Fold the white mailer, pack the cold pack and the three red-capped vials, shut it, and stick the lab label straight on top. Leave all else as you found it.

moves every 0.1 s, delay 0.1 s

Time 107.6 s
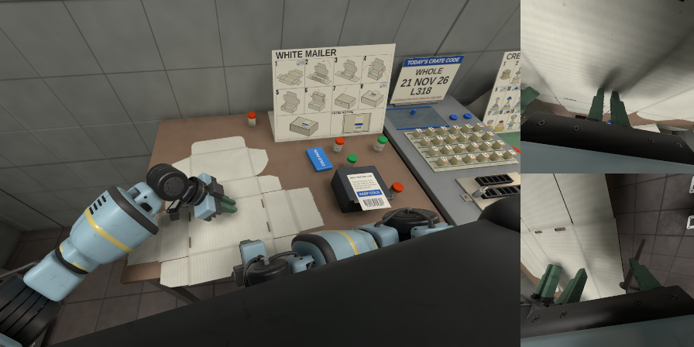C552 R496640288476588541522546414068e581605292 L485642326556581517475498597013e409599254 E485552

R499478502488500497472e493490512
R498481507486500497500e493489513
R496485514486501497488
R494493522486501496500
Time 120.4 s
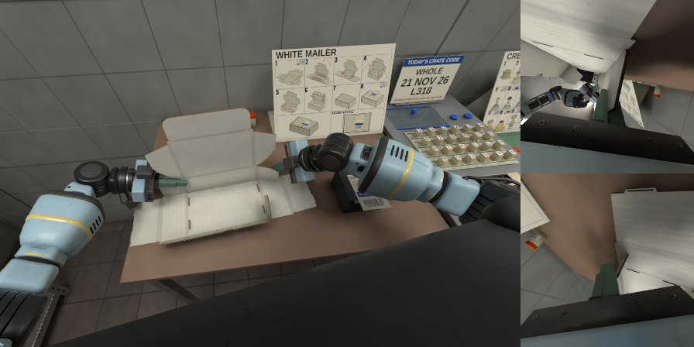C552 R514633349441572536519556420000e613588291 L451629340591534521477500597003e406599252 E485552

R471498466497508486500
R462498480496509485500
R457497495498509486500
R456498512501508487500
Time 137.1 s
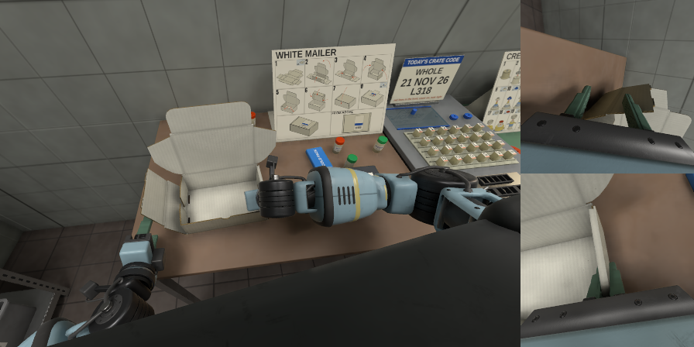C552 R506639332488584554598500522009e589589304 L439627307477533592515408536072e393608207 E485552

L527491530504505518500e522512533
L527494531501505518500e521509536
L521498529498505517500e517504533
L515501526495504517495
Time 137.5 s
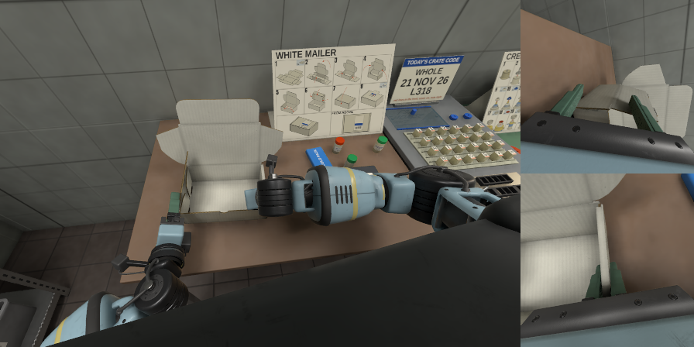C552 R507639333491584554598498519012e589589304 L450624319477522595541414530082e401612221 E485552

L510503520494504518500
R497504496 L506505511495505518495
L504506506495505518500
L503506504495504518494
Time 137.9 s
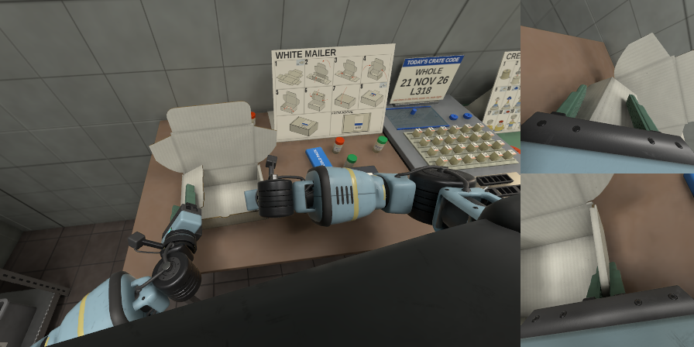C552 R506639333489584554598499521009e589589304 L453625325477522595564430532072e403611228 E485552

L502505504494504518500
L501506503493505517494
L501507502490505515500
L501509501488505514494
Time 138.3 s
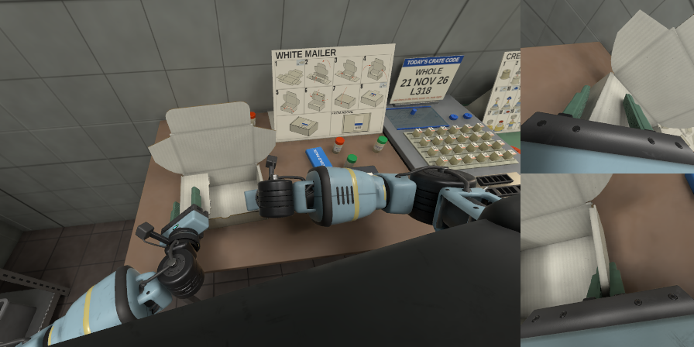C552 R506639333488584554598500522009e589589304 L454627326477526594581452533060e403609232 E485552

L501508500487505512500
L500510499485505511493
L500508499484506510500e493488514
L499507499484507509490
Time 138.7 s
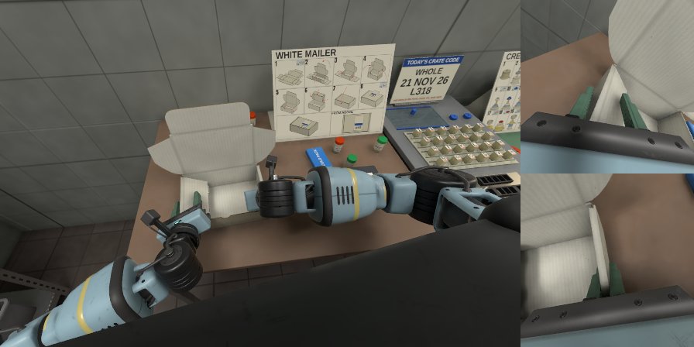C552 R506639333488584554597500522009e589589304 L454630326479541589591474533048e400606237 E485552

L498507499484507509493
L498505499484506508494
L498507497483505506496
L498509495483505504493
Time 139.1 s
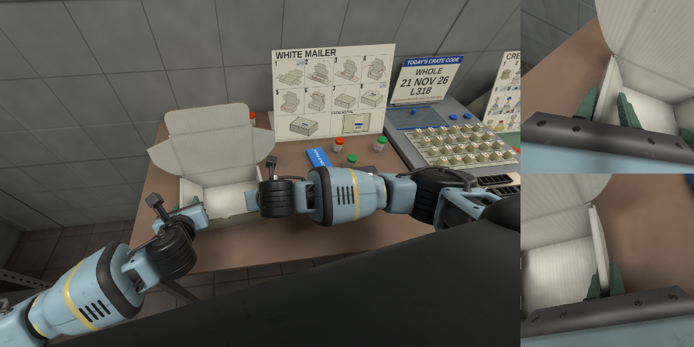C552 R506639332488584553597500523009e589589304 L453633325482559578596492528035e398601242 E485552

L499510492482505502500
L499511490481504501497
L499513491481502498500
L500513493483500497484
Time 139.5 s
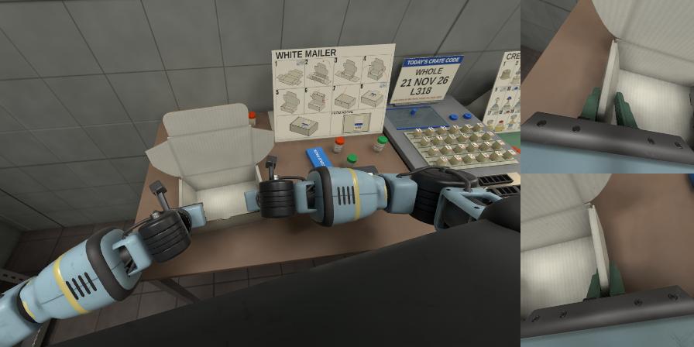C552 R505639332487584553597500524009e590589304 L453637321485578561597500524028e397597245 E485552

L498507496489500498500
L497505496
L498505497498500500491
L499505498499500500492
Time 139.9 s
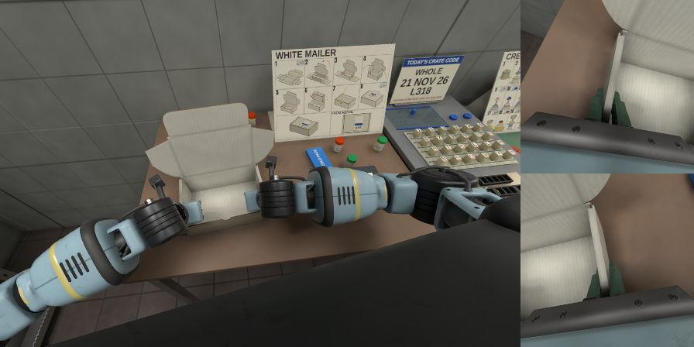C552 R506639332487584553597500524009e590589304 L452638320487583554597500524010e396596246 E485552

L502504498499500500495
L502504499499500500495
hold
L502504499
hold
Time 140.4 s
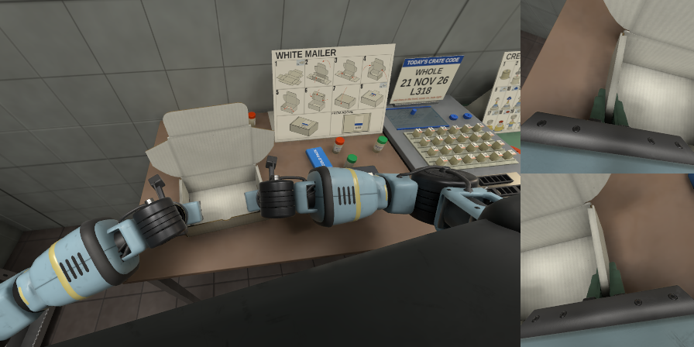C552 R506639332487584553597500524009e590589304 L452638320486583554597501524009e397596246 E485552

hold
L501508499499500499505
L501511499
L501514499
L501514499
L501510499
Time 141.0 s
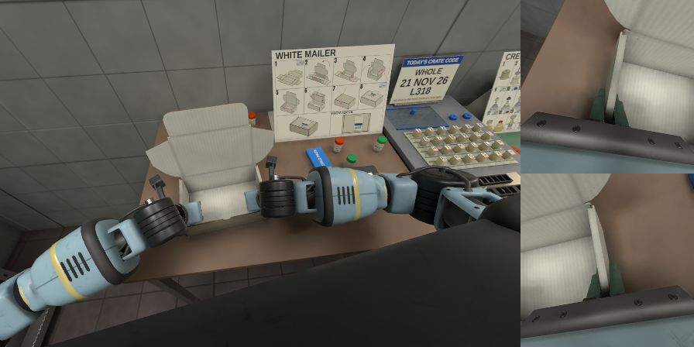C552 R505639332487584553597500524009e590589304 L452639320487584553597501523010e397596247 E485552

R500504500500501500519 L501505499500499499518
L501504499
R500503500
R499501500500500500500
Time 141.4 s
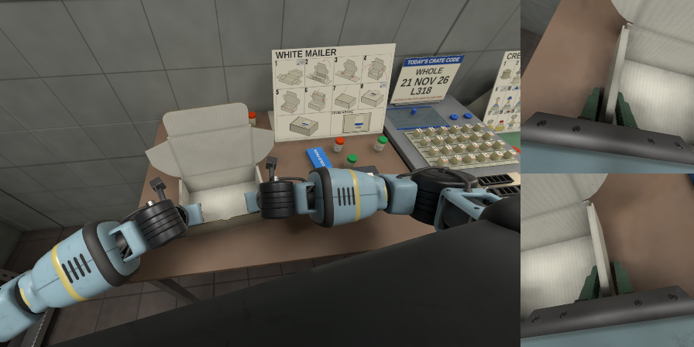C552 R506639332487584553597500524028e590589303 L452639319487584553597500524028e397596246 E485552

R499498500499500500500 L500497500500500500500
R499482502496500499500 L500481502496500499500
R498463504492500499500 L499463505492500498500
R497455504490500498500 L499454506490501497500
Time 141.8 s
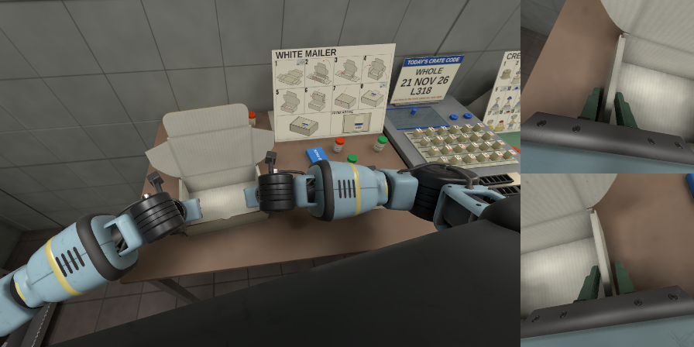C552 R505631333488587548597500524028e589585306 L452631321488587548597500524028e396593250 E485552

R497458502490500498500 L499458505490501498500
R498474501494500498500 L499475503494500499500
R500492501498500499500 L500492501
hold
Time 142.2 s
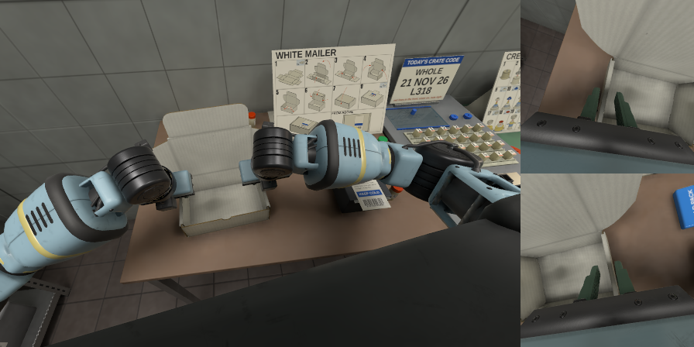C552 R505620333491591540597500524028e586579310 L451620322490591540597500524028e397587255 E485552

R500500500500500500472 L501500500500500500472
R500500500
hold
hold
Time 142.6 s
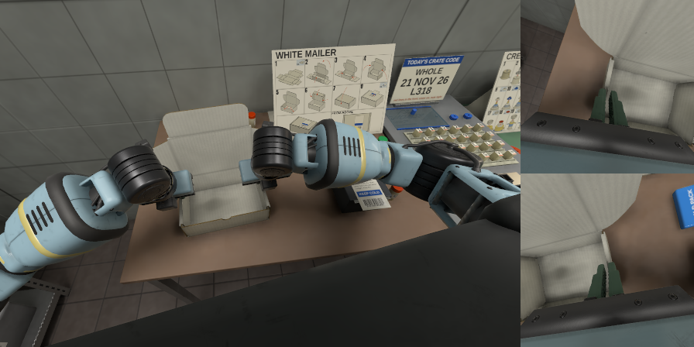C552 R505620334491591540597500524000e586579310 L452619322490591540597500524000e397587256 E485552

R500502500 L499502500
R500509501 L499509501
R500517502 L500516502
R500519502 L500519501
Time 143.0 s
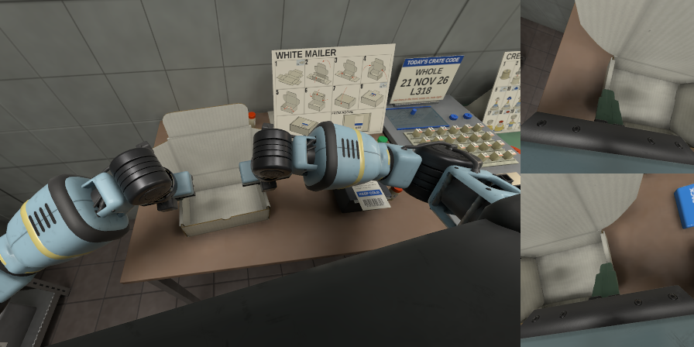C552 R505623334491591540597500524000e586581309 L451623322490591540597500524000e397588255 E485552

R500517500 L500517500
R501516500 L499516500
hold
hold
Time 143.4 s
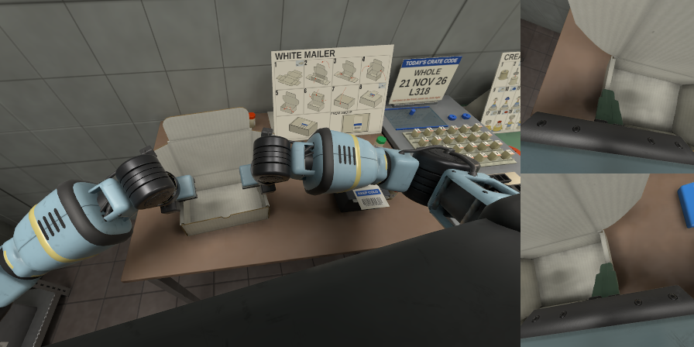C552 R504625335490590542597500524000e586582310 L451624324490590542597500524000e397589255 E485552

hold
R501520500 L499520500
R501525501 L499524500
L499525500
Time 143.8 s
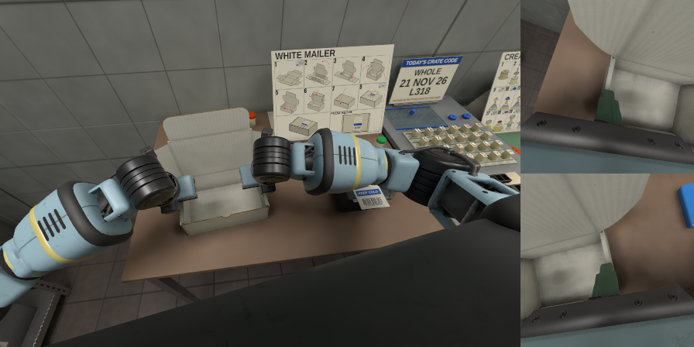C552 R504625336489590542597500524000e586582311 L451624324490590543597500524000e397590256 E485552

R501522500 L499522500
R499503505499500500500 L499503505499500500510
L499503505500500500505
hold
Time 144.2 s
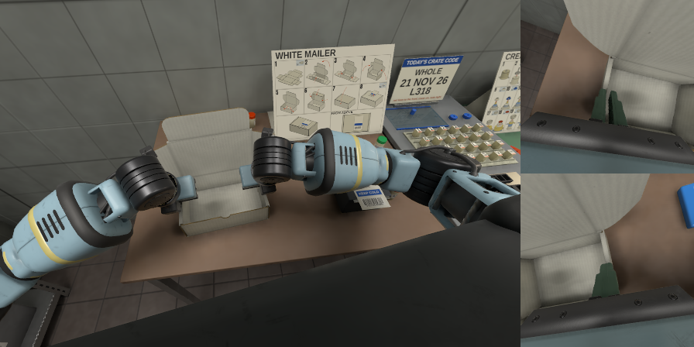C552 R504624335489590542597500524000e586581309 L452623323490590543597500523010e397589254 E485552

hold
hold
R500492500 L500492500
R502483502500500500515 L497481498
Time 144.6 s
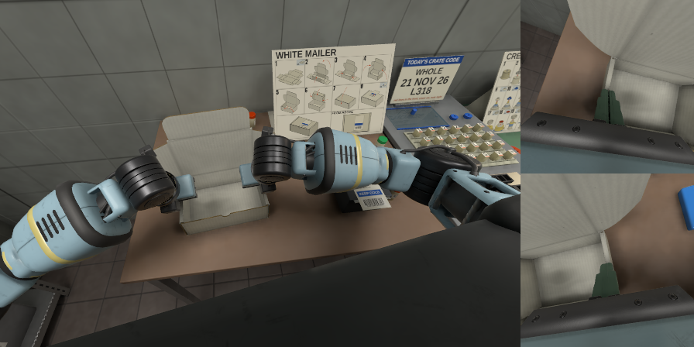C552 R504623335489590542597500524000e587581309 L451623323490590543597500524000e397588254 E485552

R515486512499501500500 L480478490
R531500522497501499526 L463485480
R538507528497501499500 L455488476
R539508529497502499515 L458489478
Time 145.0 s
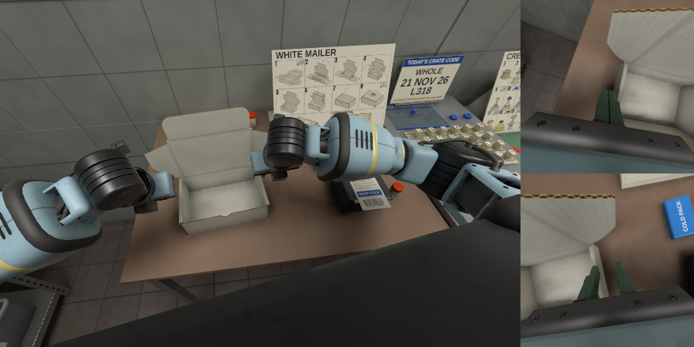C552 R515620344491591540597500523029e596577308 L438614317490590543597500524000e386583246 E485552

R539508528497502499500 L474494486
R538507528497501500516
R539507528497501500500 L500501500
R539507528497502499516
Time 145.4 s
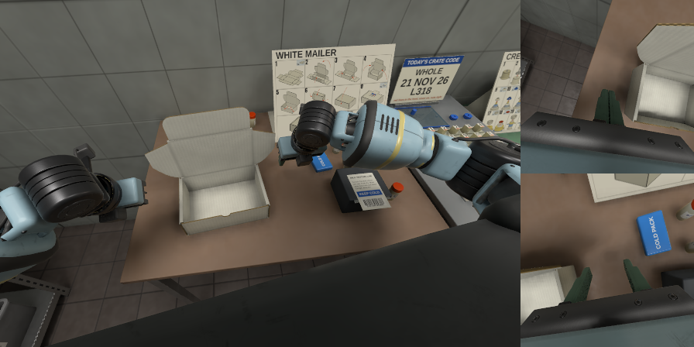C552 R531623356492593536598500520059e606573305 L431612313490590543597499524000e380581240 E485552

R538508528497502499500
R537508528497501499515
R538507528497501499500
R536506526497502500500
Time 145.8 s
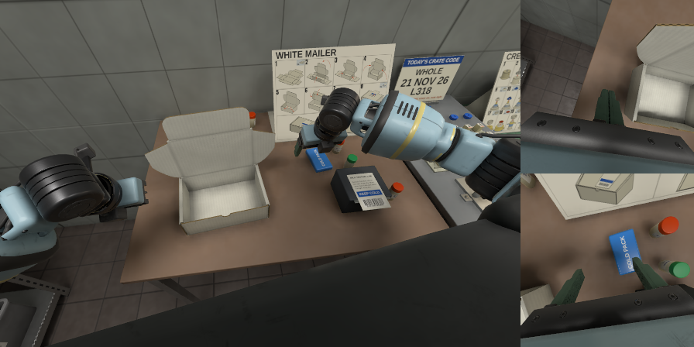C552 R548626368494595532598500518088e611571303 L432612313490590543597499524000e381581240 E485552

R522504516
R507502505
hold
hold
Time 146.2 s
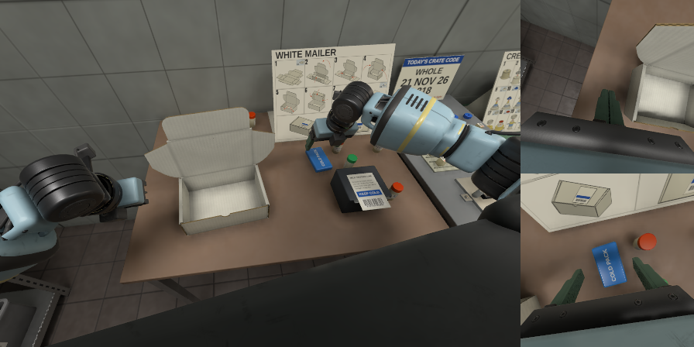C552 R554627373494595530599500517088e612570302 L432612313490590543597499524000e381581240 E485552

hold
R500501500
L500501500
R500502500 L500502500
hold
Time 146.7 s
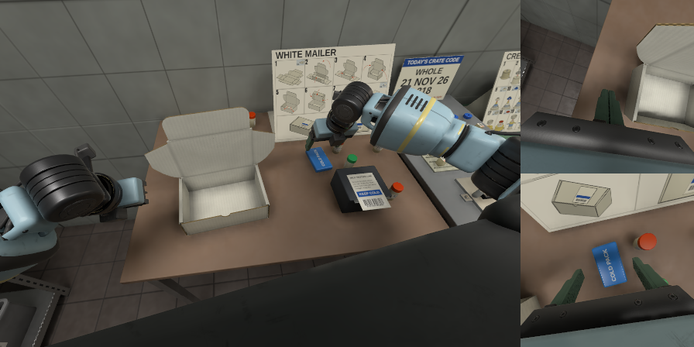C552 R554627373495595530599500517088e612570302 L432613313490590543597499524000e381581240 E485552

hold
hold
R501511499500493499500
R502522498500487499500
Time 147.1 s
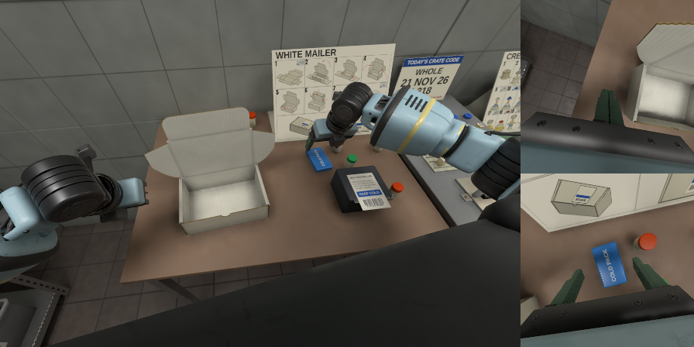C552 R554629373494595530598500521088e612571302 L432613313490590543597499524000e381581240 E485552

R502533499500490500500
R501535500
R500525499
R500508500
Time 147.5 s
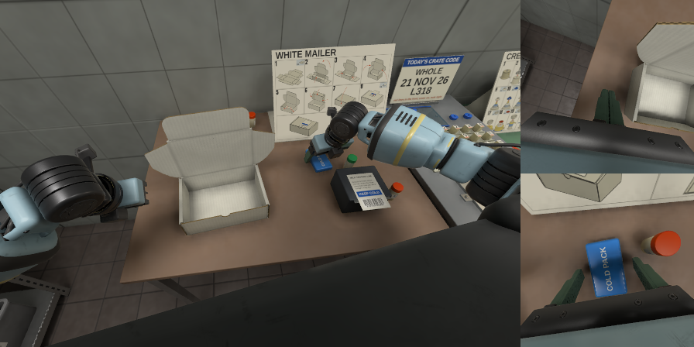C552 R554642372491595529596500529088e611575300 L432613313490590543597500524000e381581240 E485552

hold
R500500500500500500464 L500500500
hold
hold
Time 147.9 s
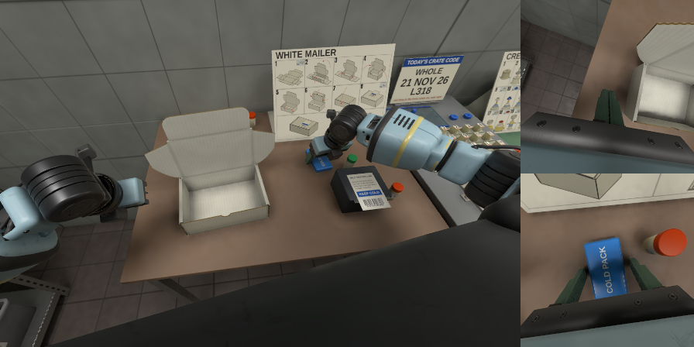C552 R554642372491595530596500529063e611576301 L432613313490590543597500524000e381581240 E485552

hold
hold
hold
hold
R500500500500500500490
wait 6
R500499500
hold
hold
hold
R495483493
R489467484500501500500
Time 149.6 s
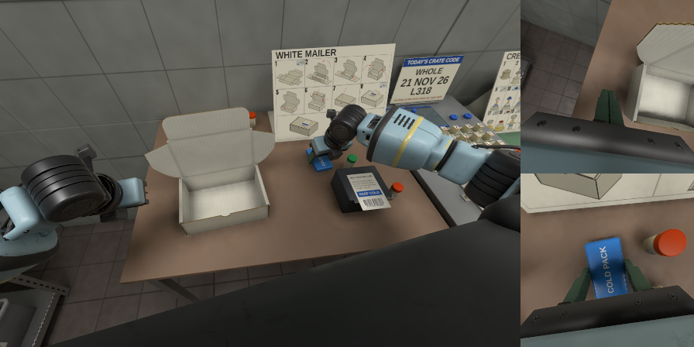C552 R554642372491595529596500529059e611576301 L432613313490590543597500524000e381581240 E485552

R482465473
R475472465
R473476463500501499500e500493502
R471478464
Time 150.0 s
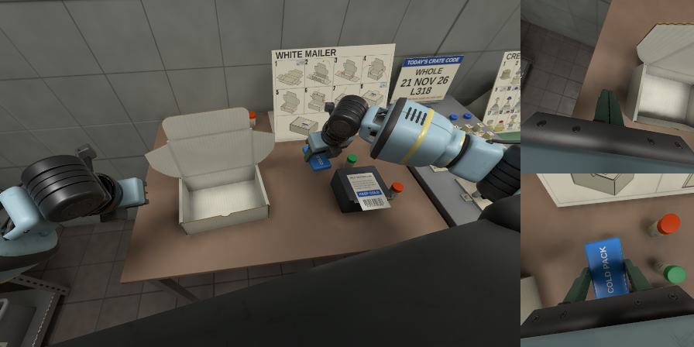C552 R545627360492595530596500528059e614571300 L432613313490590543597499524000e381581240 E485552

R468480466499501500500
R465484468
R462486473500501500500
R459490477500501500500
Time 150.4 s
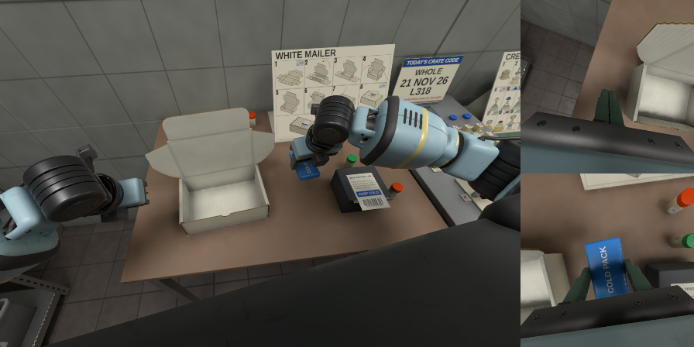C552 R531619345493595530596499527059e607572305 L431613313490590543597500524000e381581240 E485552

R455493482
R452496485
R450499487500501500500
R449500489
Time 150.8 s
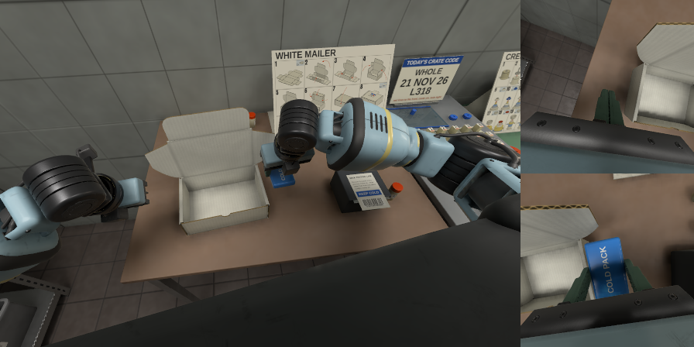C552 R512617338493595530597499526059e588575311 L432613313490590543597500524000e381581240 E485552

R452503490500501501500
R457508491
R468520493
R480531496500500500500
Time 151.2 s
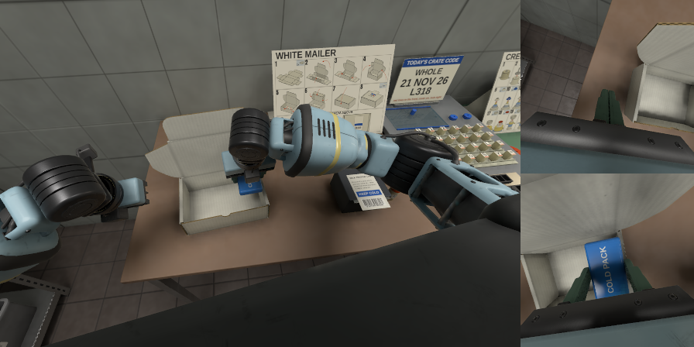C552 R492619333493595530597500524059e571579313 L432613313490590543597500524000e381581240 E485552

R491543498
R498547500
R501538500
R501523500
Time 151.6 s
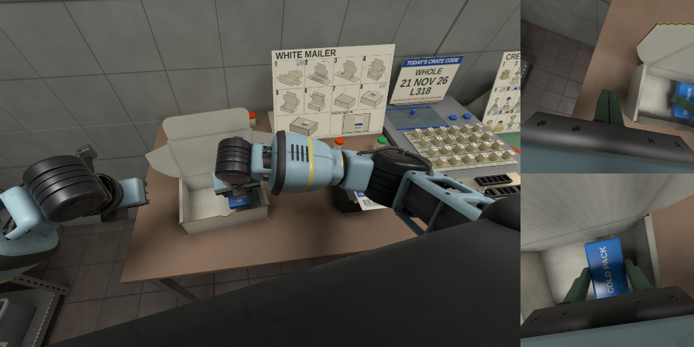C552 R488638333493595530597499524059e569586309 L432613313490590543597500524000e381581240 E485552

R500510500
hold
hold
R501502499500500500510
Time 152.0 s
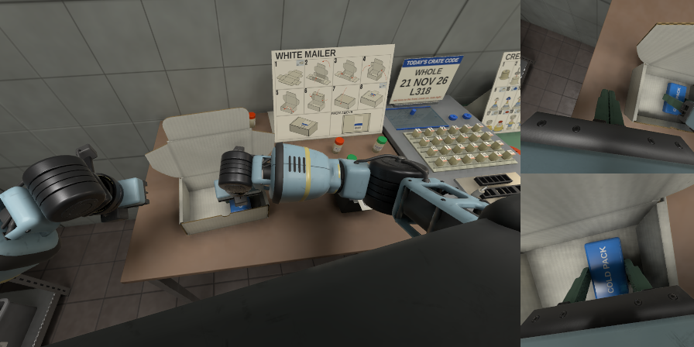C552 R488641333493595530597500524059e569587308 L431613314490590543597500524000e381581241 E485552

R501502499500500500509
hold
R500500501
R500496501
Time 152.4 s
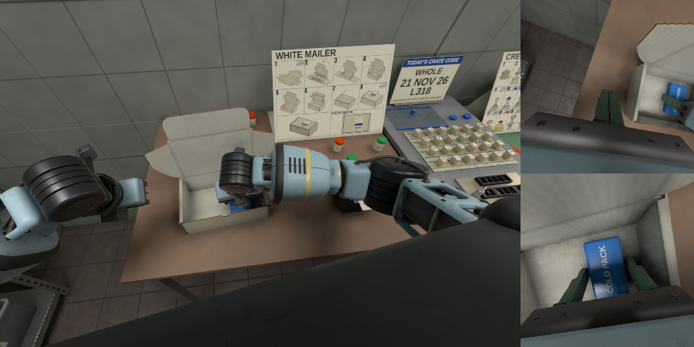C552 R488642333493595530597500524068e569587308 L431613313490590543597500524000e381581240 E485552

R499478500
R500459500
R503452500500502500500
R508456500499503500500
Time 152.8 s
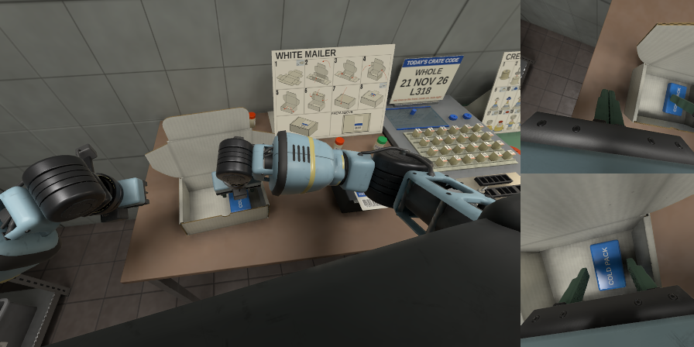C552 R489628333493595530597500523068e569582311 L432613314490590543597499524000e381581240 E485552

R518467500498506500500
R529479501497509501500
R540489501497513501500
R548497501496515501495
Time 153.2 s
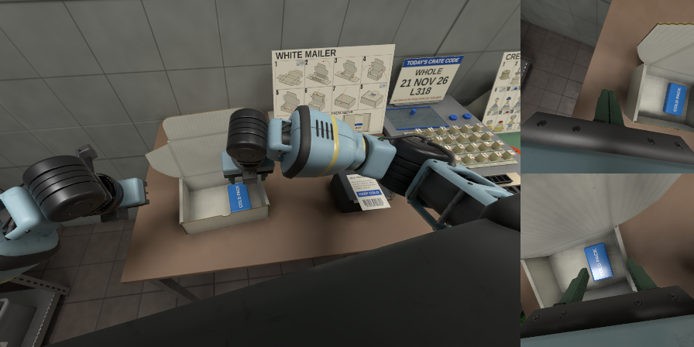C552 R501617333496596528599502510068e579578312 L432613313490590543597499524000e381581240 E485552

R551500502496516502500
R552501502496517502500
R552501502496517502500
R552501501496517501500
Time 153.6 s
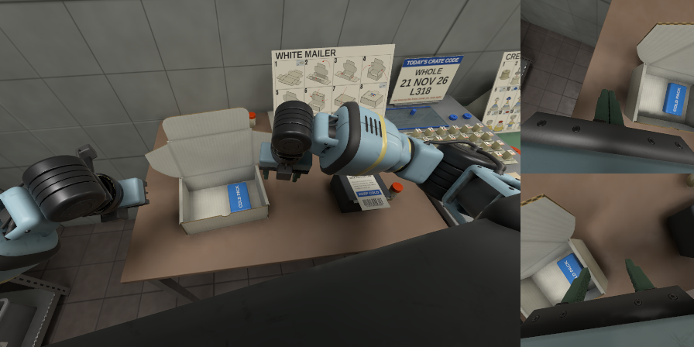C552 R523617334499597522599505485063e598578307 L431613313490590543597499524000e381581240 E485552

R552500501496517501500
R551500501496517501496
R551501501496517502500
R552501501496516502500
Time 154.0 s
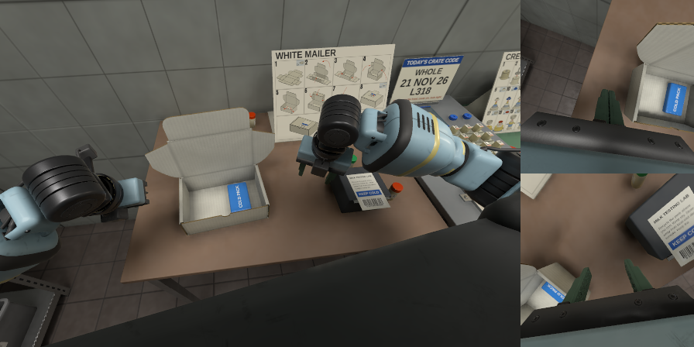C552 R546617334502599516591505460059e616575298 L432613313490590543597499524000e381581240 E485552

R552500502496516502500
R551500502496517501500
R551500501496517501500
R551500501496516502496
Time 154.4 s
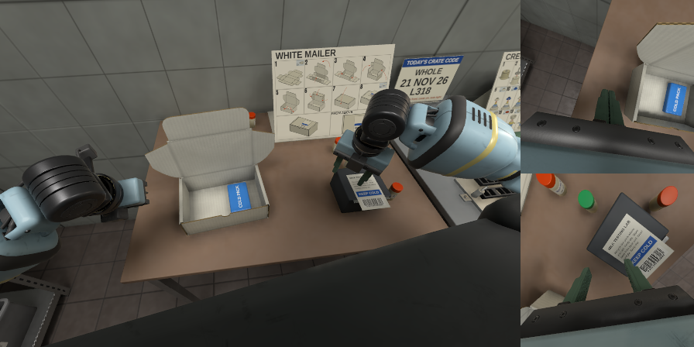C552 R565617335503599511580504440059e627569290 L431613313490590543597499524000e381581240 E485552

R552500501496516502500
R551500501496517502500
R550500501496517501500
R549502501496516501500
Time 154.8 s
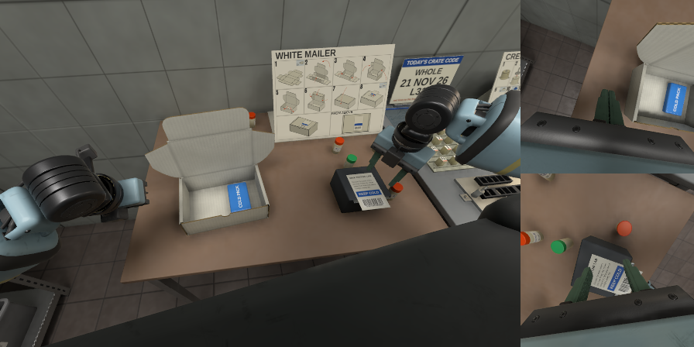C552 R590617336502600503560502420055e640558276 L431613314490590543597499524000e381581240 E485552

R539512501497513501500
R527521501498509501500
R513517500
R504506500
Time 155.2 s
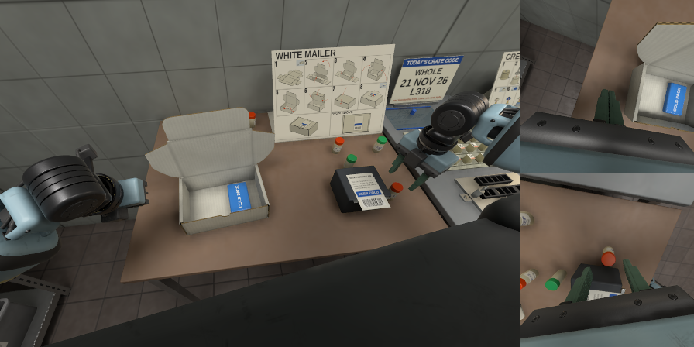C552 R603624336500600500548499412055e643554272 L431613313490590543597500524000e381581240 E485552

hold
hold
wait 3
L500499500
hold
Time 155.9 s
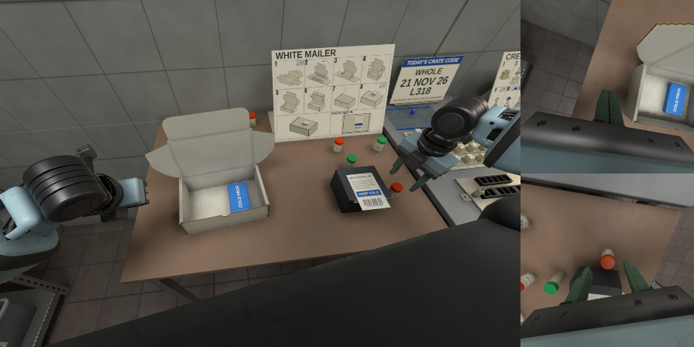C552 R603624336501600500548499413055e643555272 L431613313490590543597500524000e381581240 E485552

hold
hold
R500512499
R499525498
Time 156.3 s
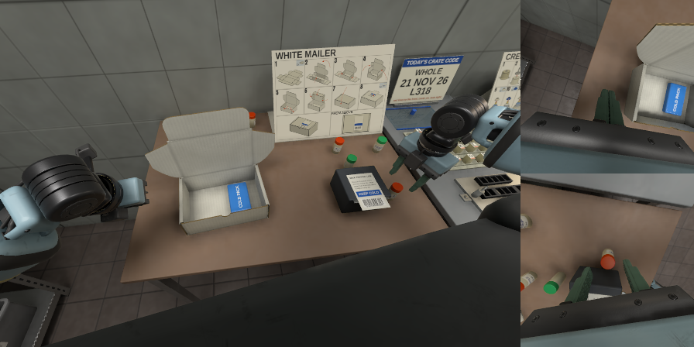C552 R603626336501600500549500413055e643555272 L432613314490590543597499524000e381581241 E485552

R499531498500501501500
R500528499
R500517499
R500506500
